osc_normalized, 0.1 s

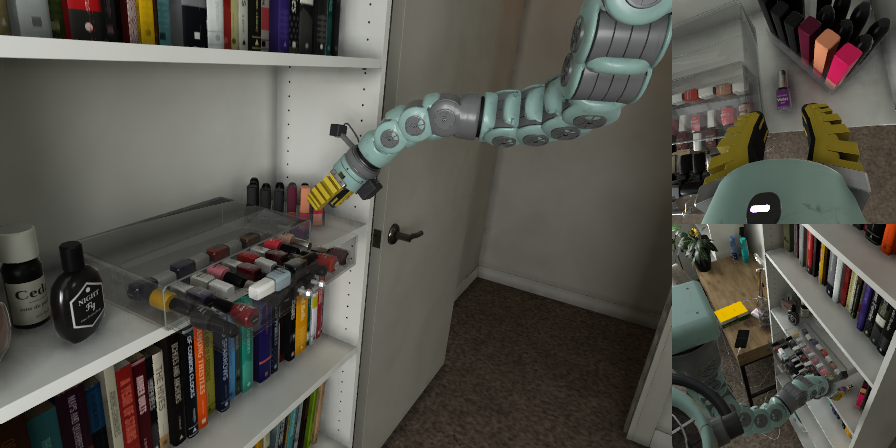R 672 -23 89, 64 12 -76, 4 -99 -12, 40. Camera 195 682 348, 51 -79 -34, -83 -55 6

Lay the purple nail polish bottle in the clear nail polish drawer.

[0.028, 0.001, -0.025, 0.000, 0.000, -0.006, 0.12]
